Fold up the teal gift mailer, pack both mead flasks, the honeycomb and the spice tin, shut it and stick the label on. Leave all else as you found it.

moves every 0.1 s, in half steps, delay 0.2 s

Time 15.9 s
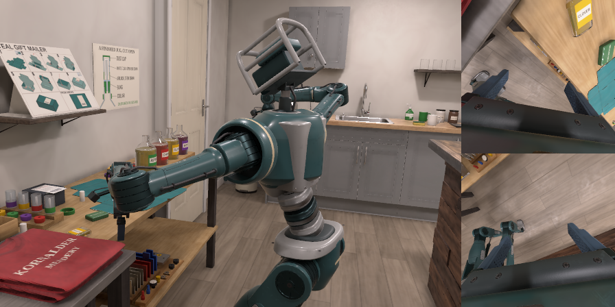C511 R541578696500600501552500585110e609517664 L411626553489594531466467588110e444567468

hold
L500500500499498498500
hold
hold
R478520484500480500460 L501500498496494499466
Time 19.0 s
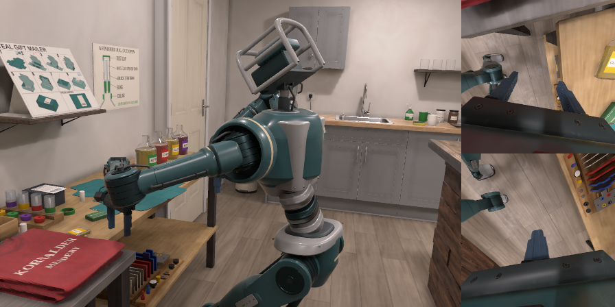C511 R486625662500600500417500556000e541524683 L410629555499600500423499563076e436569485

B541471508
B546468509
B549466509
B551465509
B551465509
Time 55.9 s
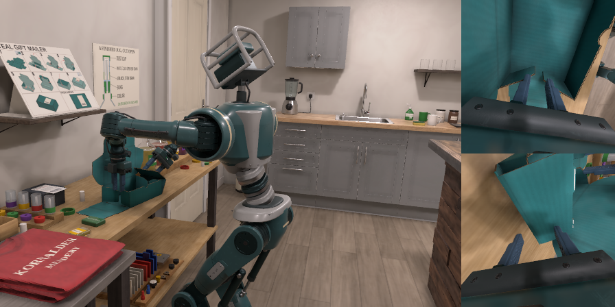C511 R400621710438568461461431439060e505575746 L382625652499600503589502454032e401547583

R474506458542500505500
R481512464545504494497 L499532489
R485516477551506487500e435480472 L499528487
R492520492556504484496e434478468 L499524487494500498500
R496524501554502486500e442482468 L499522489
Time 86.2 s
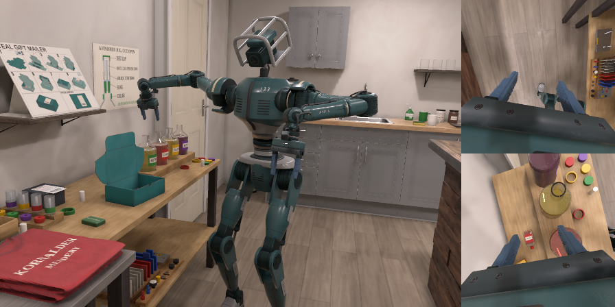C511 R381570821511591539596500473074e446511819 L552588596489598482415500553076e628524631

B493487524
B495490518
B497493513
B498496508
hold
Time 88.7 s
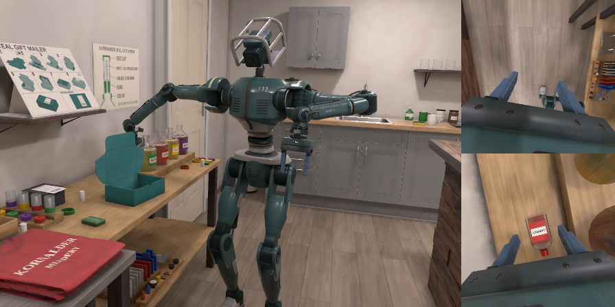C511 R363627821510591539597500474074e415529800 L560588604490598481411500546076e632524645

R499524498e481504472
R499546496e465512445
R497550495
R498540499
R499524502
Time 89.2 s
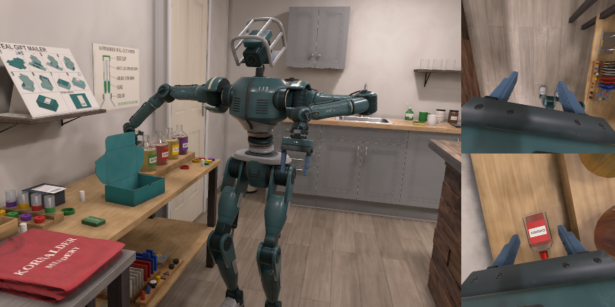C511 R363635820510591539597500474074e410531791 L560588604490598481411500546076e632523645

hold
hold
R501500498500500500470
hold
R500500500
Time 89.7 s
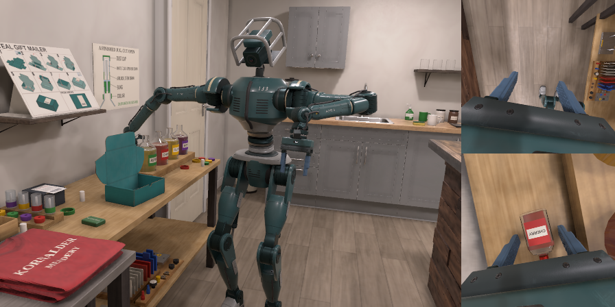C511 R363638820510591539597500474068e408533786 L560588604490598481411500546076e632523645

hold
hold
hold
R500496500
R500482500
R501464498500500500490
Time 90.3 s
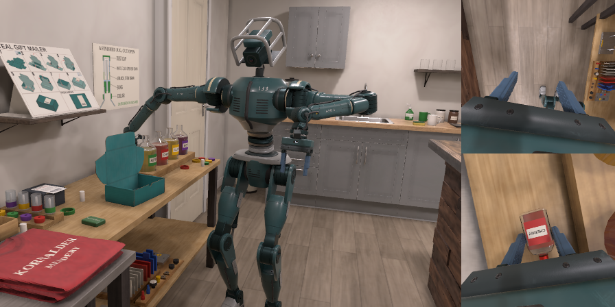C511 R363638820510591539597500474052e408533787 L560588604490598481411500546076e632523645

R501452498e524472548 Le499500502
R500452500e520472534 Le499500502
R500470500
R500488500
R500498500
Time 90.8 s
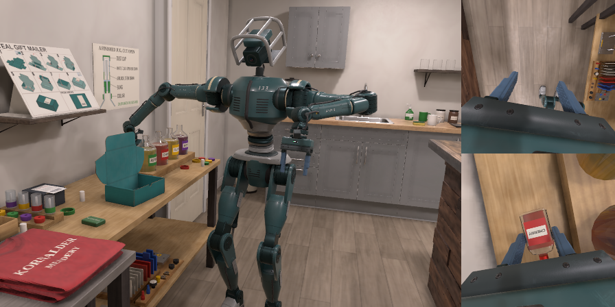C511 R363628820510591539597500475052e413527796 L560588604490598481411500546076e632523645

hold
hold
hold
R499462496
R498420491
R498388491
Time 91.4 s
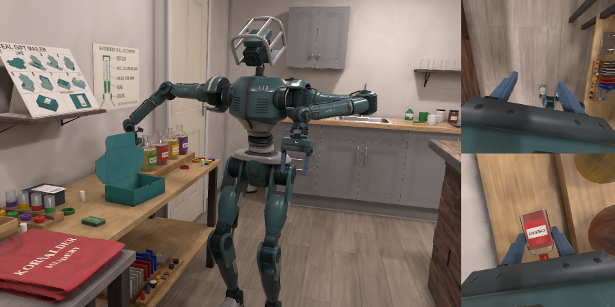C511 R363626820510591539597500475052e414526798 L560588604490598481411500546076e632523645

R497378481
R495384451499492502500
R492396421498484506500
R491412396497480510500
R489426381495478509500
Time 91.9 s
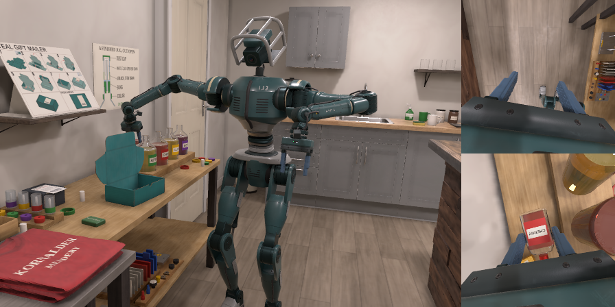C511 R361594810505592539598503481052e424515809 L560588604490598481411500546076e632523645

R489434375495476509500
R490436375497474512500
R501438376497474512500
R515442376494472509500
R544452384481460495500
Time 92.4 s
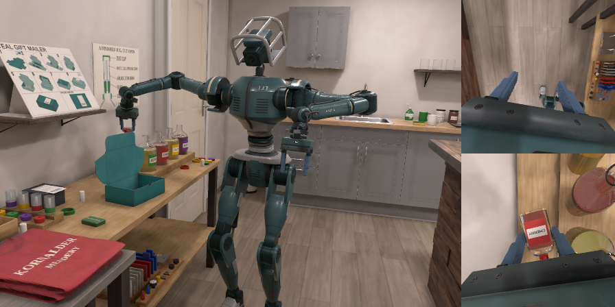C511 R359577781489592536599512500052e422514806 L560588604491598481411500546076e632523645

R574462396468446481500
R597472408463440475500
R610478414462440473500e528510528
R614482415462440471500e521518522
R614486415464440472500e509518511
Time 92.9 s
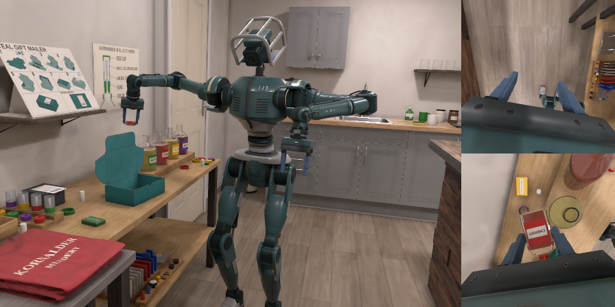C511 R376566752488599508591508541052e426515810 L560588604490598481411500546076e632524645

R612500415471440469500e491518495
R610520414480438468500e467520470
R600544413493438465500e440526440
R586564413506440469500e421534410
R554582415513456491500
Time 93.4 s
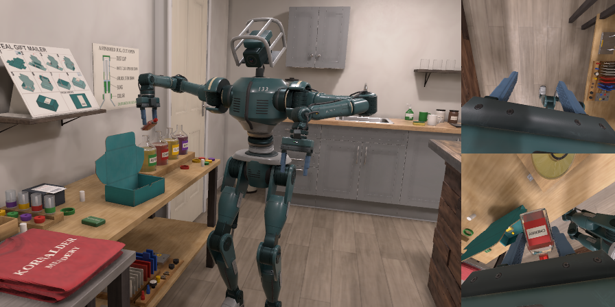C511 R405567729518597485557503582052e420520805 L560588604490598481411500546076e632524645

R522590419516474517500
R491592425515490537500
R466590428513502551500
R455590430511506557500
R452588431511506559500
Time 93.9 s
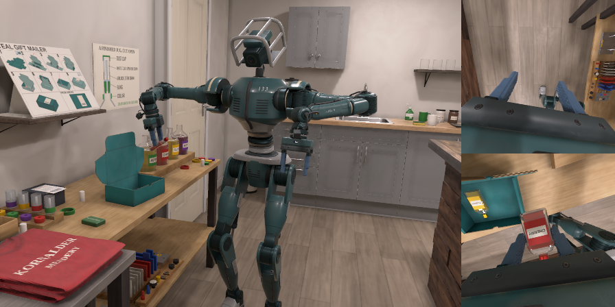C511 R413590707511599505532492594052e404532777 L560588604490598481411500546076e632524645

R454584434511506557500
R458574441509506550500e502548401
R473546464506504533500
R487514488500502515500
hold
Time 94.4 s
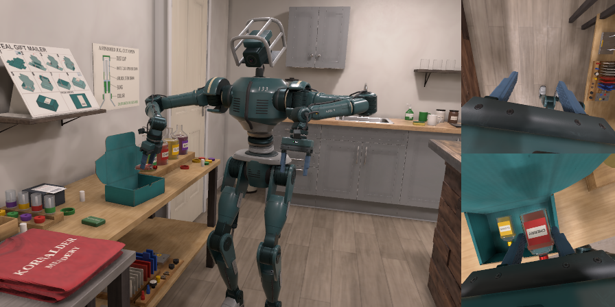C511 R402611690465592516539499592052e402545751 L560588604490598481411500546076e632524645

hold
hold
R500500500
R494516500
R484546498
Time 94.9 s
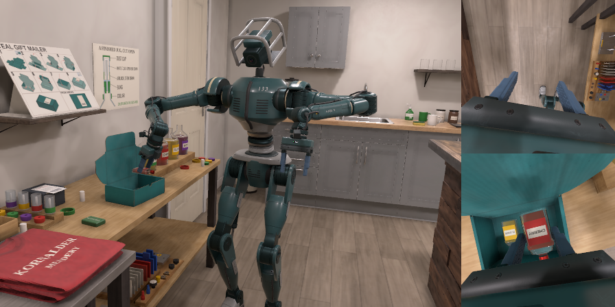C511 R401612690463591516540500592052e402545752 L560588604490598481411500546076e632524645

R482572497
R485584500
R491576502
R496558501
R498542499
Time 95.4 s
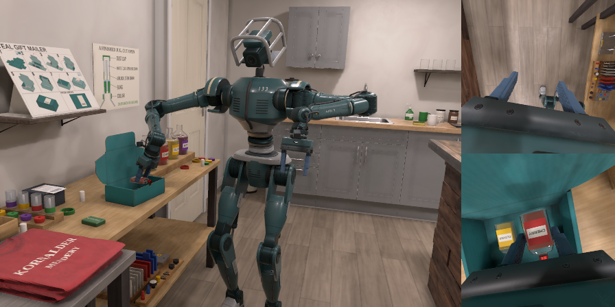C511 R397628690463591517540500592052e404552749 L560588604490598481411500546076e632524645

R500532500
R502524501500500500514
hold
hold
hold
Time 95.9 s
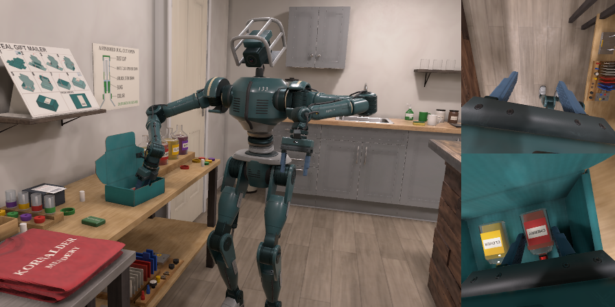C511 R397637690462591516540500592058e406555747 L560588604490598481411500546076e632524645

hold
hold
R507482498
R519448491e492478498
R531418486e490470499
R540402484e491468495
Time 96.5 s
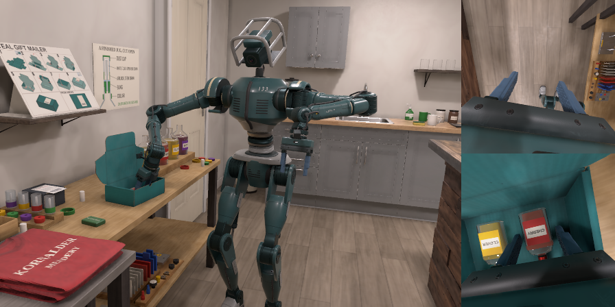C511 R399633689463591516540500592066e405553747 L560588604490598481411500546076e632524645

R541398503497498489534
R538394535494496467500
R536396566490496452500
R537394578489494443500
R535396584488494439500
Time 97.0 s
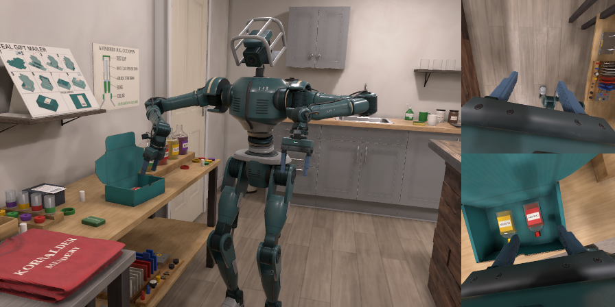C511 R408608692476596512538498593083e402541760 L560588604490598481411500546076e632524645

R533396586486494436500
R515398589483496448500
R491404593482500468500e559446618
R460418593481508495500e573456613
R430436591480514521500e585462606
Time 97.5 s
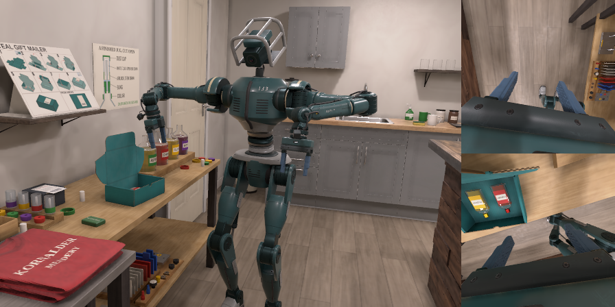C511 R415581715524597498531494595100e412523794 L560588604490598481411500546076e632524645

R407458591487510532500e577472583
R397480588500500529500e549484547
R391500587514488525500e520492518
R388514585521480520500
R388522584524476517500
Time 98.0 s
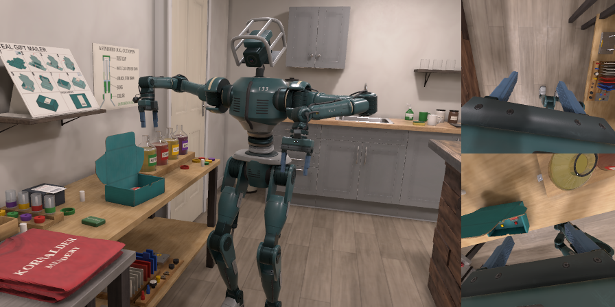C511 R394568740506599487534510594100e427517812 L560588604490598481411500546076e632524645

R390526584526476518500
R391532582528476518500
R393540583528476518500
R402556577518476517500e487508488
R416572572502480515500e496514499
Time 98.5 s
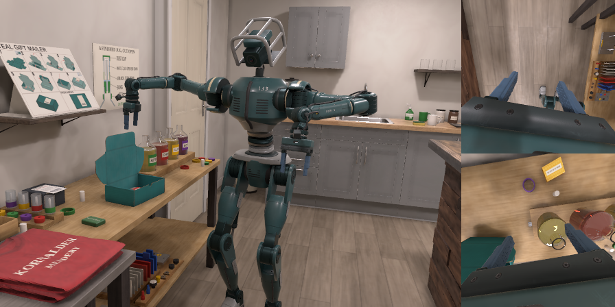C511 R365575762490599509513492599100e424516808 L560588604490598481411500546076e632524645

R430588566491482512500
R440598560487484511500
R450604555487484511500
R458604549487486509500
R467600539490490506500
